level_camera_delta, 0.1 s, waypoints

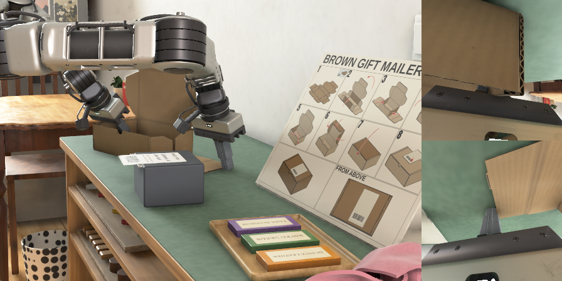R 40 325 1351, 23 94 25, -72 -1 69, 0. L -215 314 1604, 46 76 47, -72 1 69, 12. Base. Camera 340, 0 20 98, 100 -1 0

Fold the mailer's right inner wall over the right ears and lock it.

R498496504506497508501 L502511503503499500500 B500500500
